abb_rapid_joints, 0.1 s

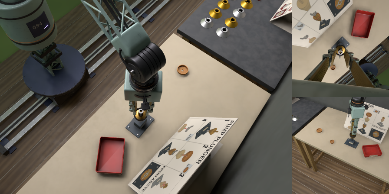R joints 6 49 75 0 56 -132, 955 -100 1021, -1 0 -100, -81 -59 0, 36. Torso joints 163. Camera 1167 -403 1896, -24 37 -90, 78 62 5
MoveAbsJ [6.2,48.7,75.4,0.0,56.3,-132.3], vmax, fine, tool0;
g_MoveTo 36.0;
Set_torso [162.9];

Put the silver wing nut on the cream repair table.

g_MoveTo 0.0;
